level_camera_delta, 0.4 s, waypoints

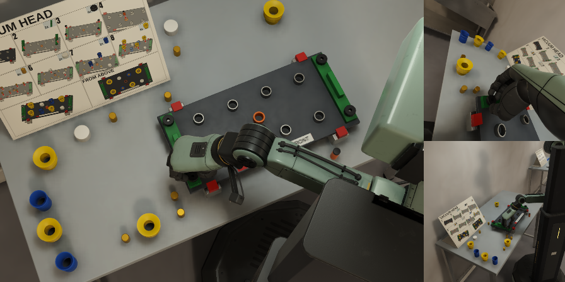R -36 1318 378, 0 100 1, -98 0 21, 15, tips 12 37 147, 31 72 149, 9 71 149, -13 51 67. Base. Camera 2245, 1 94 33, 100 -1 0

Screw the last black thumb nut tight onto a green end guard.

R501500498500501500486t502503500i499498500m499499500r500500500 B500500500
